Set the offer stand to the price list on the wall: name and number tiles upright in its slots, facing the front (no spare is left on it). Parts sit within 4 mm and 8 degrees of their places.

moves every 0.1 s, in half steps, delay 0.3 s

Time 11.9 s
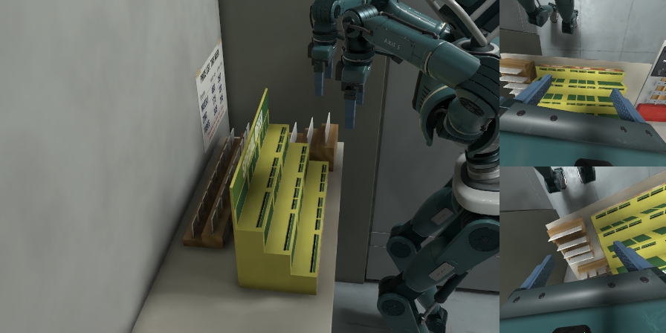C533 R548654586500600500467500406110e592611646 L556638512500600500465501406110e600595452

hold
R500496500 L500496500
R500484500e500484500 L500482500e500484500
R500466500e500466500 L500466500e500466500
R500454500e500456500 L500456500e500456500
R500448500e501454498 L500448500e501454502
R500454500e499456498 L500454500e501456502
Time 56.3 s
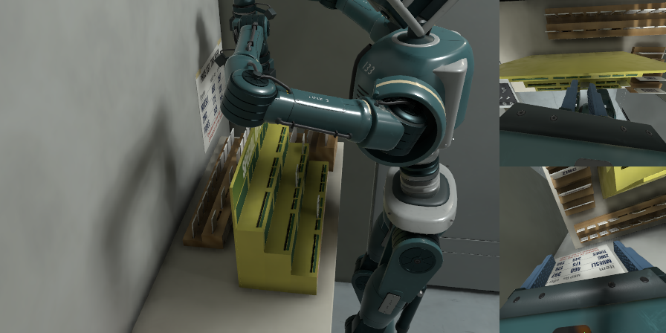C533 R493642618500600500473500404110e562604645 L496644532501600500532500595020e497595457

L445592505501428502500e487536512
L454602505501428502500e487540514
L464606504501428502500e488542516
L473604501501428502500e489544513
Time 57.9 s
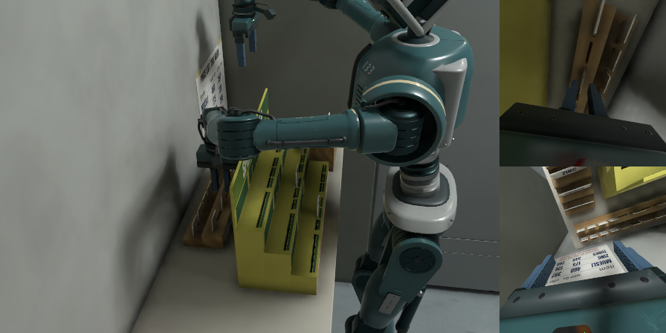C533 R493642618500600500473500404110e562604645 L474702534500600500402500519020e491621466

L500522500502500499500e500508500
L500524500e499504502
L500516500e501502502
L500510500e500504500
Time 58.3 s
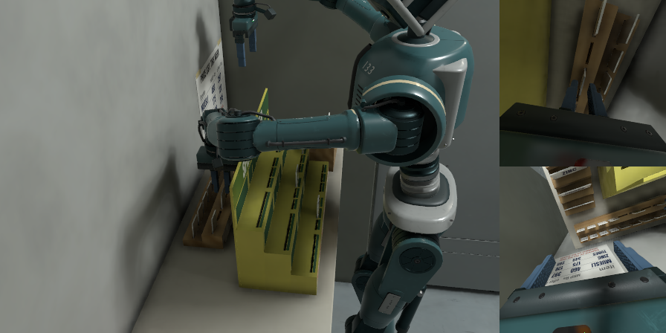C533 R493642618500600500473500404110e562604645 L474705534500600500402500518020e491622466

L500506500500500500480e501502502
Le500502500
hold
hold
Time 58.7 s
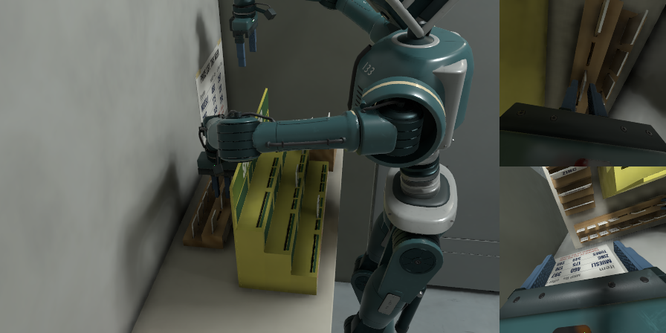C533 R493642618500600500473500404110e562604645 L474708534501600500402500518014e491623467

hold
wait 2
L502500499500500500500
L502498499
L500484500
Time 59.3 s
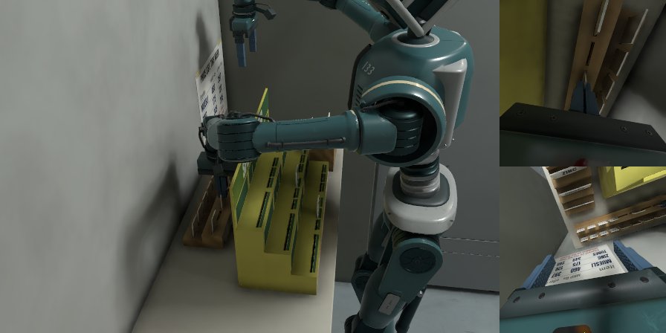C533 R493642618500600500473500404110e562604645 L474708534500600501402500518002e491623467

L500466500500502500500
L501444502500516500500
L501430504500532500500
L500420508500548500500
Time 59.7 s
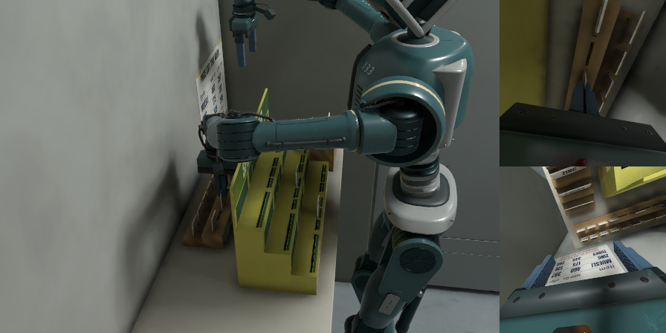C533 R493642618500600500473500404110e562604645 L474704534500600501402500519002e491621466

L501416510498562501500e504458499
L506412513498566501500e505456503
L509408516499568498500e506460505
L513406515499568498500e507462502
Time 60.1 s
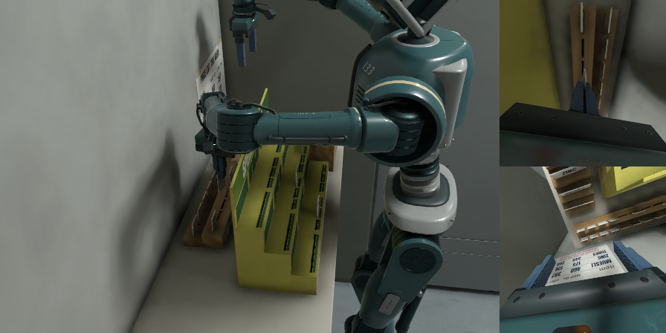C533 R493642618500600500473500404110e562604645 L474687536500600501415499552002e491613464

L517404514500568500500e508460506
L520404513500568500500e510460505
L523402514500568500500e510462507
L527404513500568500500e510464512
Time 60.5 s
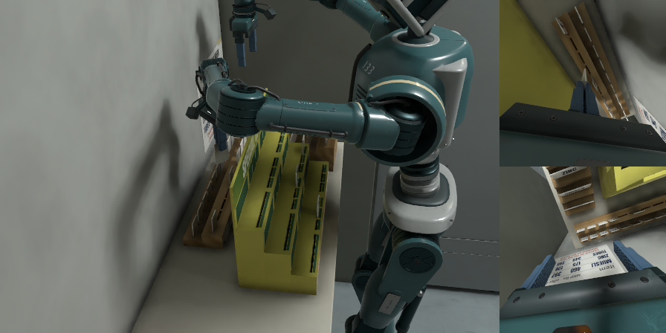C533 R493642618500600500473500404110e562604645 L477666539500600501452500588002e493604465

L531408512500568500500e512462511
L537418512500568500500
L545428510498568501500
L556446507498568499500
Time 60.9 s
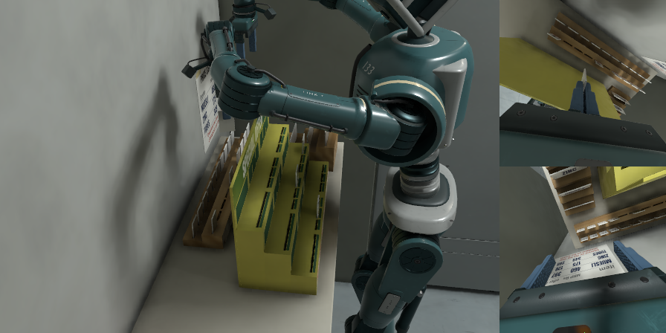C533 R493642618500600500473500404110e562604645 L483645541500600501502499600002e495596467

L568464505496568499500
L576486503496568499500e505488511
L582508503496568499500
L580536504495566497500
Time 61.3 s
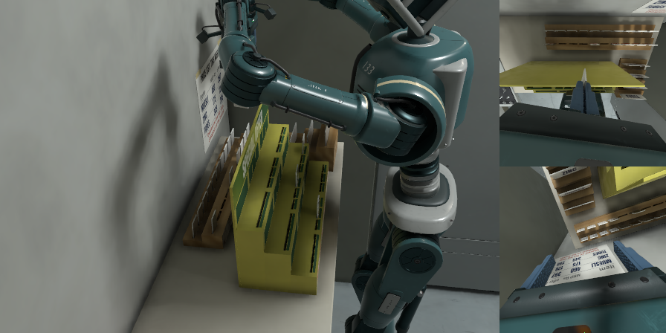C533 R493642618500600500473500404110e562604645 L495632543500600499552501585002e497592470

L576562505495566497500
L571586507494568495500e488538531
L565602508493568496500e488544537
L559608508493566496500e487558541
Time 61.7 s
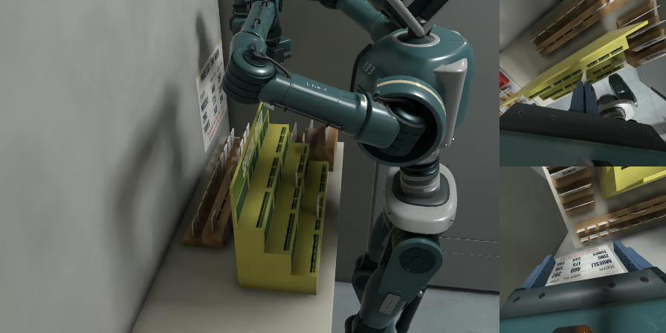C533 R493642618500600500473500404110e562604645 L513640544499600495588503547002e496595473

L550610506494564495500e491560540
L535608505497550497500
L520600503498534499500
L508578500499518498500
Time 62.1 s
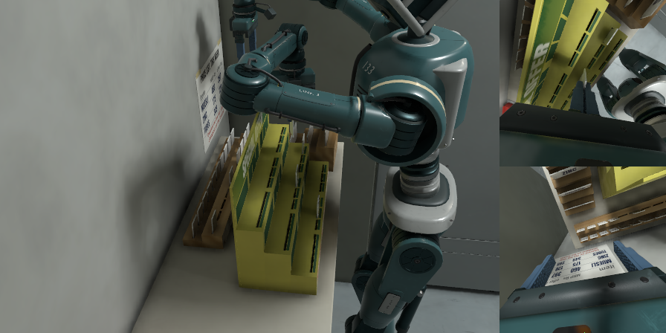C533 R493642618500600500473500404110e562604645 L526663545499600490600501498002e494606483

L502552499
L500528500500500500500
L500512500
L500504500
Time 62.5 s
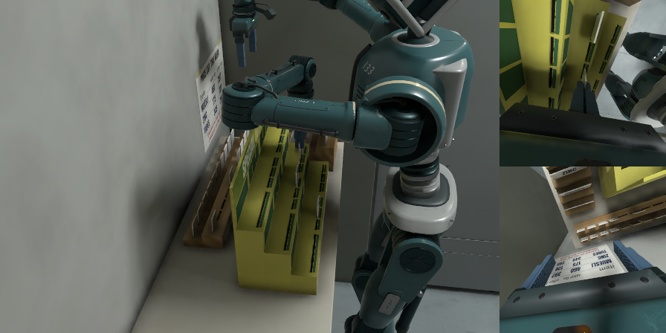C533 R493642618500600500473500404110e562604645 L528681545498599490598500481002e493616486

hold
hold
L500500500
L500504500
L500510500498502501500
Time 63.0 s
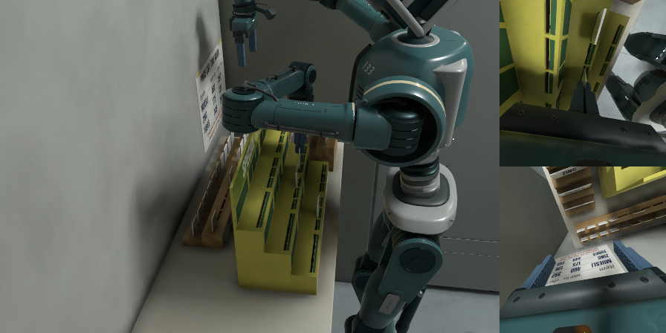C533 R493642618500600500473500404110e562604645 L528682545498599490598500482002e493617486

L500512500
L501508502
L501506504
L501506502502500499500
L499508498506500498500
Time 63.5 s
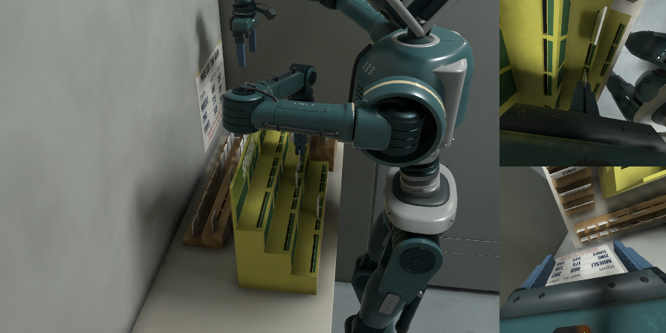C533 R493642618500600500473500404110e562604645 L528684545498599489598500481002e493618487

L499508496510500499500
L498508494510500499500
L498508494510500497500
L499508496510500497500
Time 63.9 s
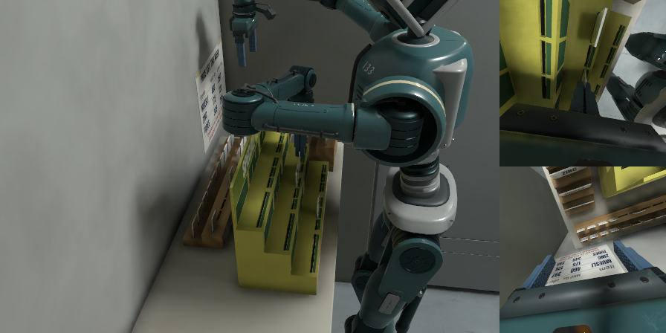C533 R493642618500600500473500404110e562604645 L528686546498600492598500481002e492620485

L499510498
L499512498
L500510500
L500506500
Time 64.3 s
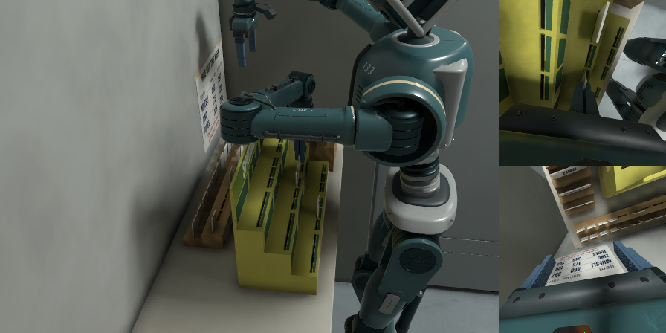C533 R493642618500600500473500404110e562604645 L528688545500600499598500481002e492621480

hold
hold
L500500500
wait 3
L500500500500500500518
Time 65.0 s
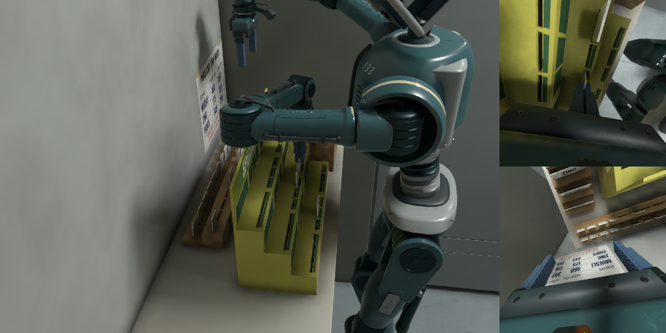C533 R493642618500600500473500404110e562604645 L528689545500600499598500481002e492622480

hold
hold
hold
L500494500
L500476500500498500500
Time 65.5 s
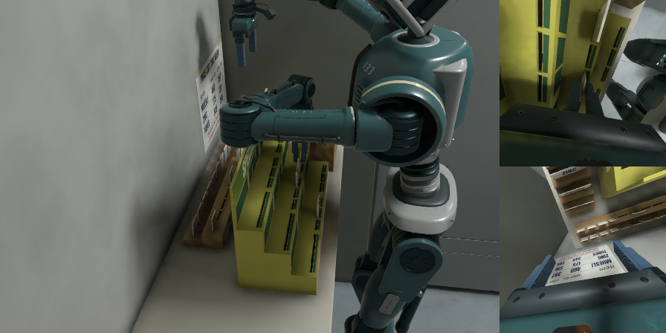C533 R493642618500600500473500404110e562604645 L528689545500600499598500481020e492622480

L498456501500486500500
L492446502500454500500
L487442504500424500500
L481440506500410500500e502462491
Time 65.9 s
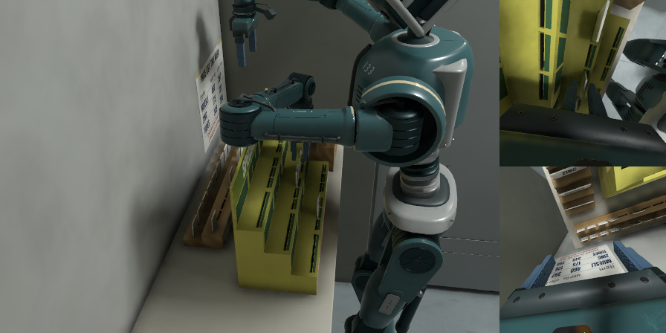C533 R493642618500600500473500404110e562604645 L528685545500600499598500483020e492619480

L479438506502408499500e504460491
L475438507500406500500e506456492
L473438508500404500500
L472438510500404500500
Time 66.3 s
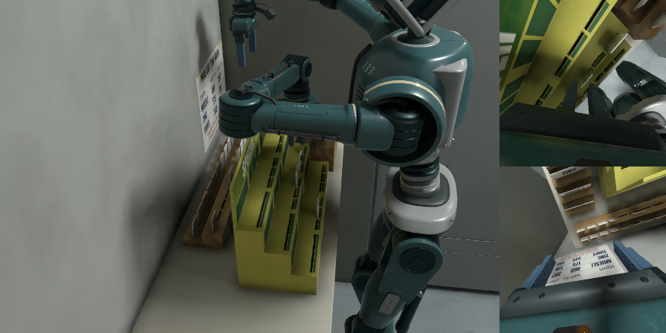C533 R493642618500600500473500404110e562604645 L525672546500600500592500539020e492612478

L471440508500404500500
L469442509500406500500e511456495
L465446510500406500500e513452496
L461454509500404500500
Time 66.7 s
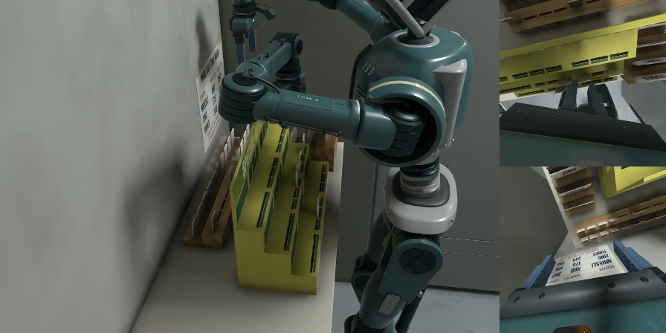C533 R493642618500600500473500404110e562604645 L519658547500600500543500590020e494603476

L459460510500404500500
L457470510500406500500
L453482511500406500500e512472505
L453490511500406500500
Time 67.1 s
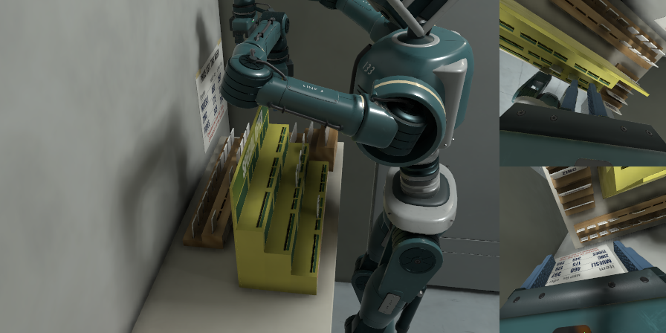C533 R493642618500600500473500404110e562604645 L511647549500600500471500596020e496594476

L451496512501406502500
L451506512500404500500
L453512511500404500500e506492513
L457520510500406500500e506492513
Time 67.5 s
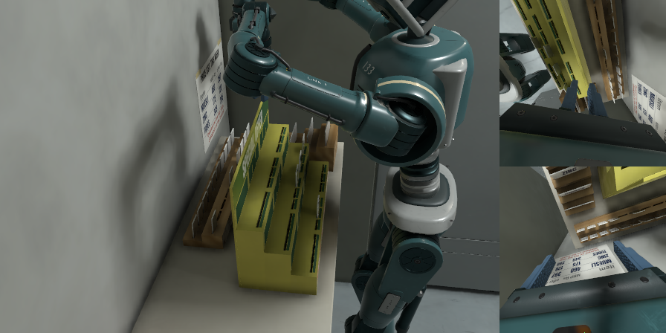C533 R493642618500600500473500404110e562604645 L501643552500600500415500553020e498590477

L462526511501406502500e502500514
L467534509501406502500e500504515
L471542508500406500500e500506515
L475548507500406500500e500508515
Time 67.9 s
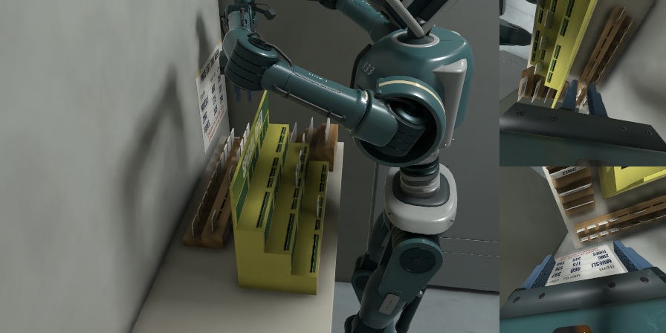C533 R493642618500600500473500404110e562604645 L491646555501600500402501482020e499590480

L477552507500406500500e498510515
L479554506502404501500e498510515
L483556505501404502500e499512517
L485558504500406500500e499514519
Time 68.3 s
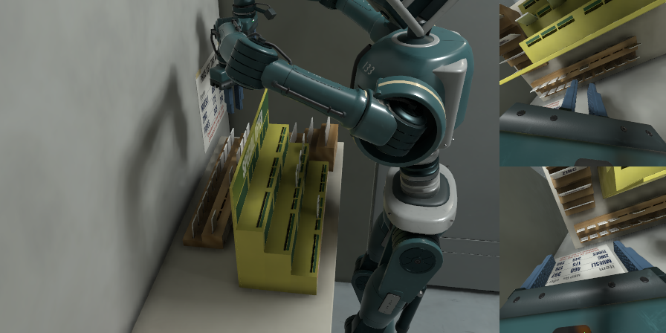C533 R493642618500600500473500404110e562604645 L484656556500600500438500421020e499591484

L485562506502406499500e498516521
L487568506502404501500e498520521
L491572505501404502500e498524523
L495578504500406500500e500526527
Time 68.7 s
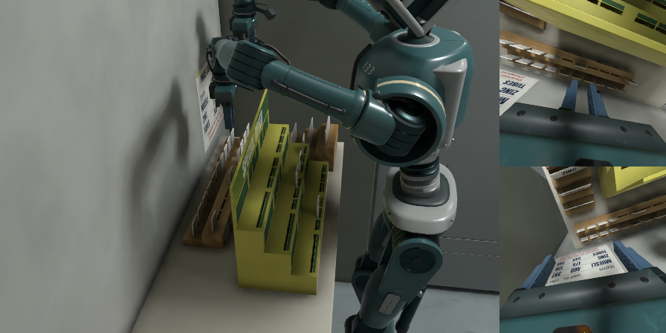C533 R493642618500600500473500404110e562604645 L481669558500600500506500400020e498595488

L495580504500406500500e493540521
L499580502502408499500e492546515
L501572502502420501500
L502556501501442502500
